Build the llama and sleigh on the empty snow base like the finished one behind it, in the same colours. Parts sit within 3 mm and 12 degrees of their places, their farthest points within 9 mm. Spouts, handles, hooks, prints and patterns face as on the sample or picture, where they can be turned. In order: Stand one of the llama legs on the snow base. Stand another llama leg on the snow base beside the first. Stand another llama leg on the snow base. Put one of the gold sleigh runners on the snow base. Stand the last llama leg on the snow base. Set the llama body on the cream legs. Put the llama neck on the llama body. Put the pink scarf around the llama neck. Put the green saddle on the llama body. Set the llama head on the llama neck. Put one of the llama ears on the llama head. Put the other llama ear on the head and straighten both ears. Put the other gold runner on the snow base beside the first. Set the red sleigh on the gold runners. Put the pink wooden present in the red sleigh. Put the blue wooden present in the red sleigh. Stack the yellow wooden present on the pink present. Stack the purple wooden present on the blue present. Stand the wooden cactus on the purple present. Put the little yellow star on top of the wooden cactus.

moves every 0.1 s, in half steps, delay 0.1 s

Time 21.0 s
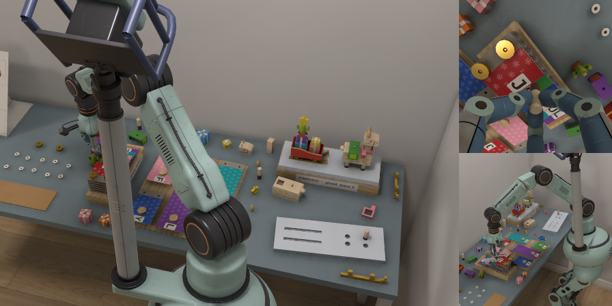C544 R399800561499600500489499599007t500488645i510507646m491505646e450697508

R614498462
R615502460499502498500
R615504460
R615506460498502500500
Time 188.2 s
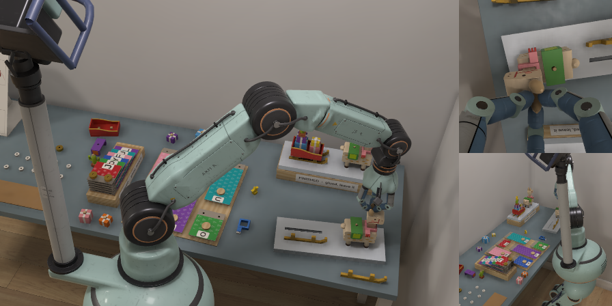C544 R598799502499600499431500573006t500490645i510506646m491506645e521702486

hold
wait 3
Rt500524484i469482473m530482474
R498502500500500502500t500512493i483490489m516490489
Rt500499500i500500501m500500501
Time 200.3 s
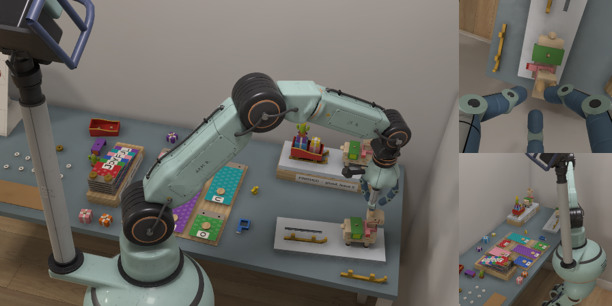C544 R595787494501600498556501583023t500481647i517509646m483510647e514693482

R487498476500580498500
R487500478500580498500
R487504478502580500500
R487508476502580500500
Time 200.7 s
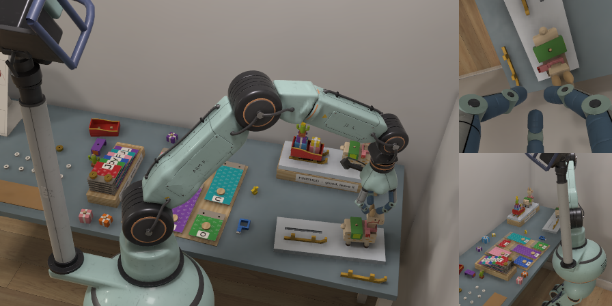C544 R593786490502600498590500544023t500481647i517509646m483510647e512691481

R489514477500580498500
R489522479500578498500
R487532478500580500500
R487540476500578500500
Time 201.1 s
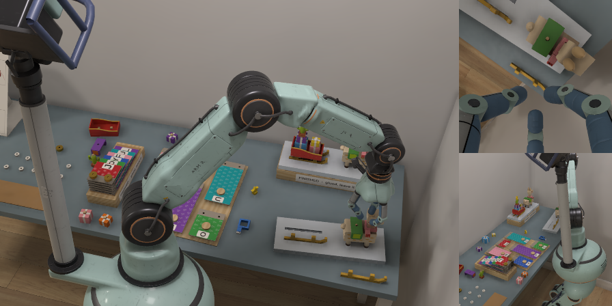C544 R590791484501600499597499477023t500481647i517509646m483510647e512690479

R487546476500582498500
R489546479500578498500
R487548478500580500500
R487550476500580500500
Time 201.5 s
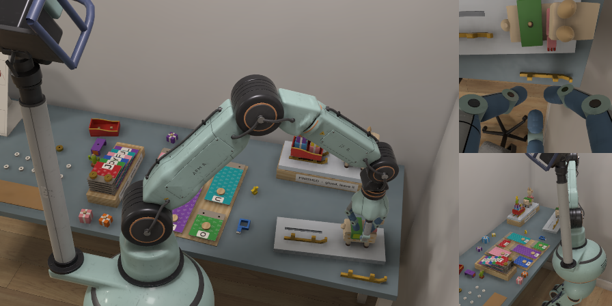C544 R587802479500600499566499425023t500481647i517509646m483510647e514691477

R489550477500578498500
R489554479500578498500
R487562478500578500500
R489566479500570500500
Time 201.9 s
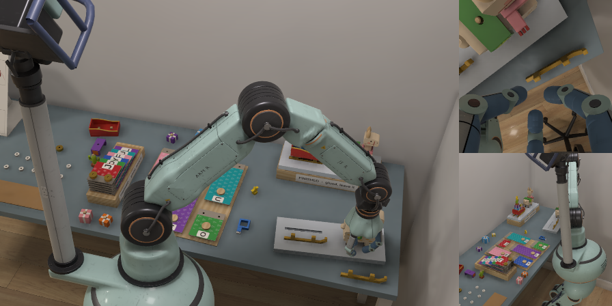C544 R585812475500600499520499402023t500481647i517509646m483510647e517694476

R490572481500564500500
R495560488500542500500
R497542495500520498500
R499524498500508498500
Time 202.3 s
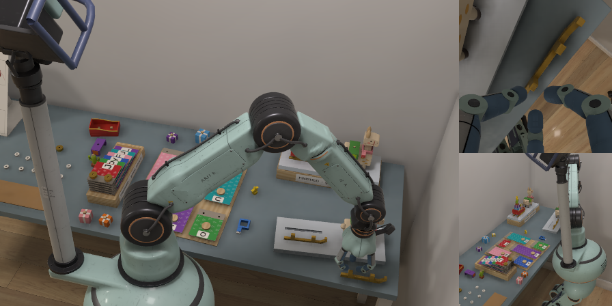C544 R583826472500600500481500402023t500481647i517509646m483510647e523700474

hold
hold
hold
Rt500496500i497498501m504498500
Ri497498501
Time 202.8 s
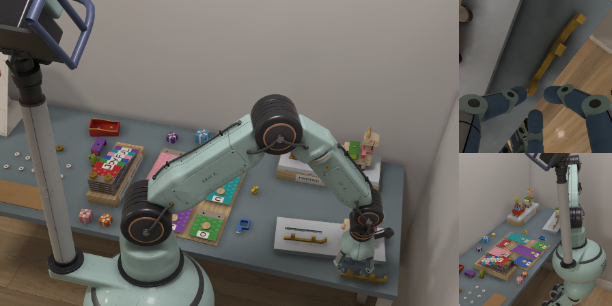C544 R583828471500600500479500402023t500481647i517509646m483510647e524702474

Ri497498500
hold
hold
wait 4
R499512498500502500500
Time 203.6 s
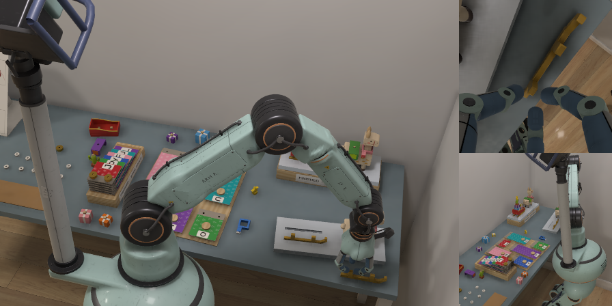C544 R583828471500600500479500402020t500477647i513508647m487508647e524702474

R499524496
R501528496
R500524498
R500516500
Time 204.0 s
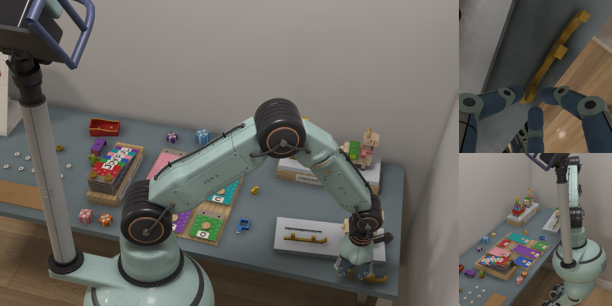C544 R583833471500600500478500402020t500477647i513508647m487508647e527705474

hold
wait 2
Rt500506500i495498500m505497500
hold
Rt500506500i495497500m505497500
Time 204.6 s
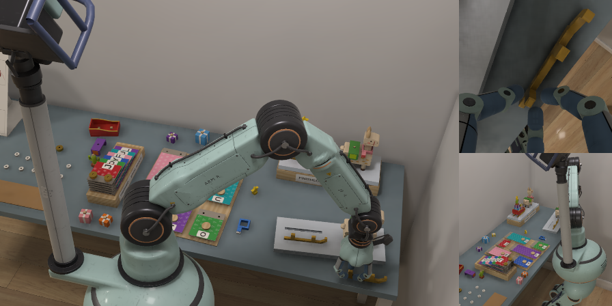C544 R583834471500600500478500402016t500479647i512507647m488507647e527705474

Rt500506500i495497500m506497500
Rt500506500i495497500m505497500
Rt500501499i495497499m501499499
Rt500512494i486492491m514491490
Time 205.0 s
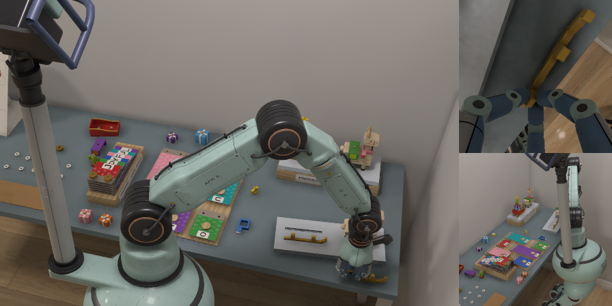C544 R583834471500600500478500402007t500484648i508505648m493505648e527705474

Rt500522486i475485478m526484477
Rt500530480i468480467m534480467
Ri469481468
Rt500528482i469481470m532481469
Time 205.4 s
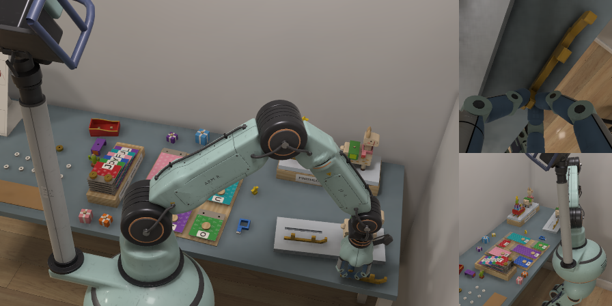C544 R583834471500600500478500402001t500486646i505504646m495504646e527705474

hold
hold
R497484503
R492464508
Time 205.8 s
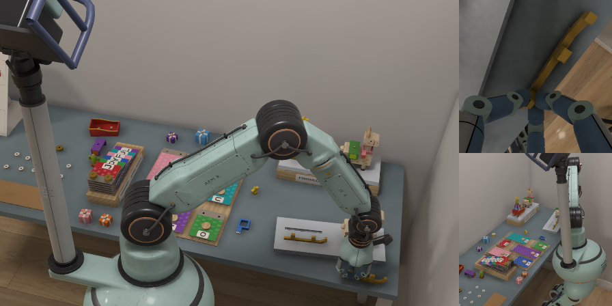C544 R583833471500600500478500402001t500486646i505504646m495504646e526704474

R481446520
R469434536500498500500
R457424549
R451420558500496502500
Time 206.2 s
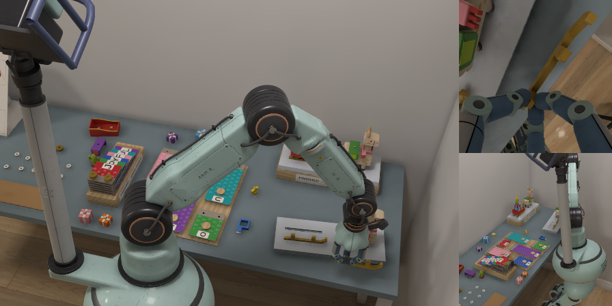C544 R576819478501600500479500402001t500486646i505504646m495504646e516693478

R443432564501496502500
R435444573502496500500
R430470578500494500500
R432498578
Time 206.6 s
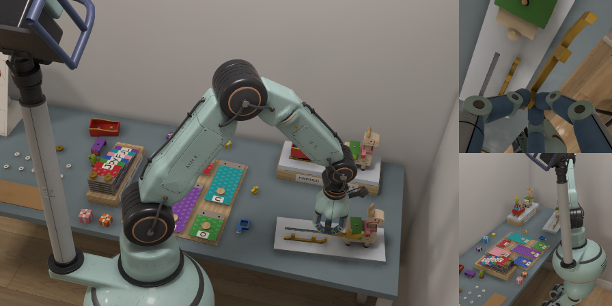C544 R562807493501600500483500401001t500486646i505504646m495504646e501683484

R436530577501496502500
R442558568502496500500
R455572551502496500500
R466572537
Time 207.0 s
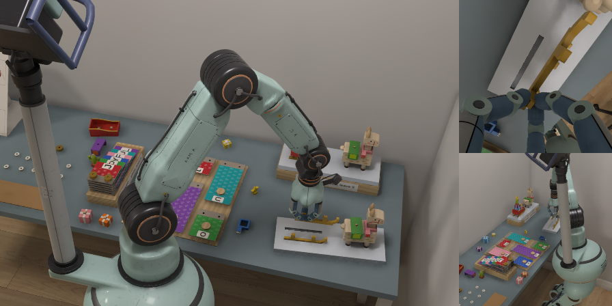C544 R550818508501600500486501401001t500486646i505504646m495504646e500685493

R481556520
R489540510
R495520503
hold
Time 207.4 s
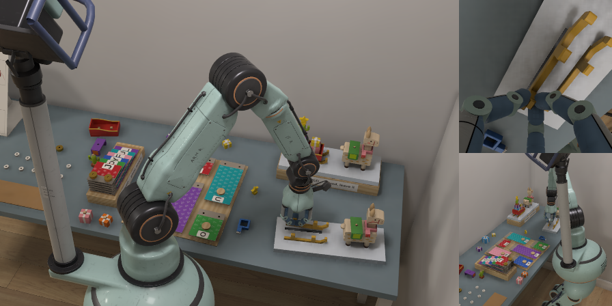C544 R547827511501600501486501401001t500486646i505504646m495504646e504689496

R500500500
hold
R500502500
R500504500500498500500
R500508498
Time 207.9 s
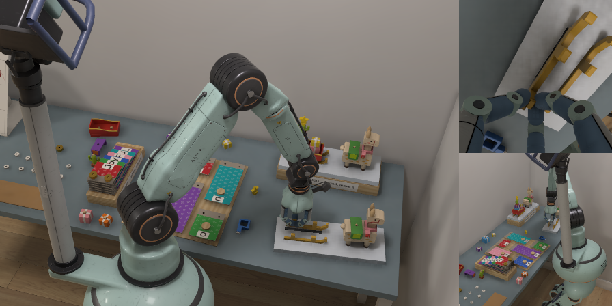C544 R547827511501600501487501401001t500486646i505504646m495504646e504690497

R500510498500498498500
R500510498
R498508500
R500506500
